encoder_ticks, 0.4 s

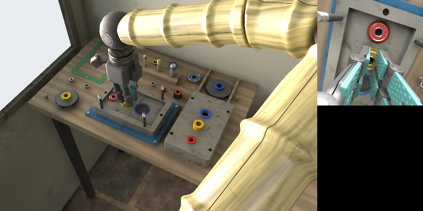R joints 122 34 53 115 -71 -65 -6, 653 -95 56, -1 0 -100, 96 -27 -1, 12. Torso joints 534. Camera 116 -295 707, 62 12 -77, 20 -98 0
3441,2435,2653,3360,1240,1310,1977,12,534

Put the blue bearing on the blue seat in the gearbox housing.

3473,2464,2680,3322,1285,1246,1915,12,537
